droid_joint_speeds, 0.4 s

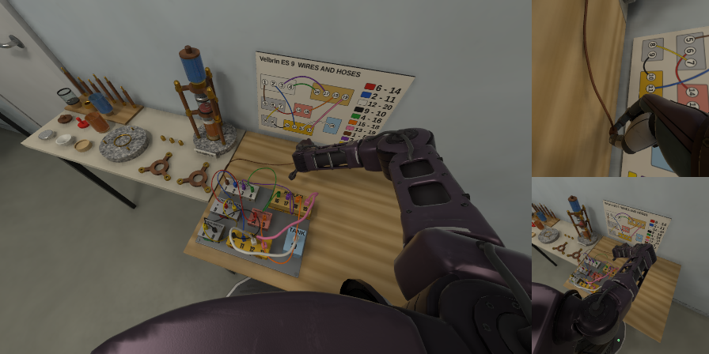R joints 73 30 -120 77 14 -59 64, 598 -224 42, 22 -63 -74, 95 32 1, 1, tips 12 29 104, 15 48 106, 6 37 53, -8 34 48, -18 35 43. Torso joints 721. Base. Head -5 57. Camera 121 -8 648, 54 -4 -84, -8 -100 0

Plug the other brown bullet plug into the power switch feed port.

[0.35, 0.23, 0.23, 0.72, 0.58, -0.13, 0.00, 1.00, 0.001, 0.002, 0.000, 0.000, 0.000, 0.000, 0.000, 0.000, 0.000, -0.002, 0.002, 0.000, 0.000, 0.000, 0.000, 0.001, 0.000, 0.000, 0.000, 0.00, 0.00]
